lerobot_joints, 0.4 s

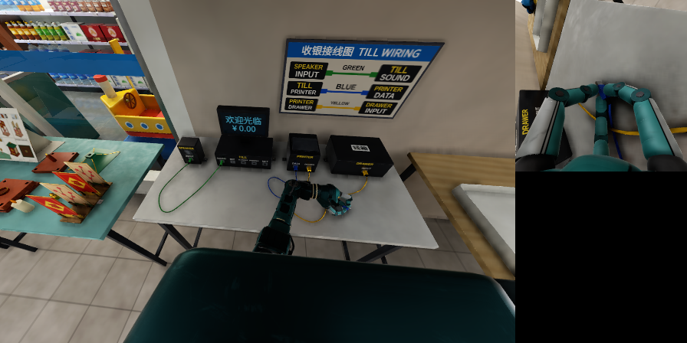R joints 107 39 44 -96 -76 -81, -296 -462 839, -81 4 -59, 59 -3 -81, 11, tips 0 -14 151, 12 7 151, -12 7 151. Torso joints 595. Base. Head -85 50. Camera 37 -77 1488, 6 -64 -77, -100 -9 0
{"j1.pos": 107.5, "j2.pos": 38.5, "j3.pos": 44.1, "j4.pos": -95.8, "j5.pos": -75.9, "j6.pos": -81.4, "grip.pos": 7, "thumb_x.pos": 0.0, "thumb_y.pos": -13.8, "thumb_z.pos": 150.6, "index_x.pos": 11.5, "index_y.pos": 6.7, "index_z.pos": 150.7, "middle_x.pos": -11.7, "middle_y.pos": 6.8, "middle_z.pos": 150.7, "t1.pos": 594.9, "forward.pos": 0.0, "left.pos": 0.0, "turn_left.pos": 0.0, "pan.pos": -85.0, "tilt.pos": 49.9}

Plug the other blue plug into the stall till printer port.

{"j1.pos": 107.4, "j2.pos": 38.7, "j3.pos": 43.4, "j4.pos": -96.0, "j5.pos": -76.1, "j6.pos": -80.8, "grip.pos": 0, "thumb_x.pos": 0.0, "thumb_y.pos": 5.3, "thumb_z.pos": 140.6, "index_x.pos": -13.3, "index_y.pos": -7.2, "index_z.pos": 133.4, "middle_x.pos": 12.3, "middle_y.pos": -7.3, "middle_z.pos": 133.3, "t1.pos": 594.9, "forward.pos": -0.1, "left.pos": 0.0, "turn_left.pos": 0.0, "pan.pos": -84.9, "tilt.pos": 49.9}
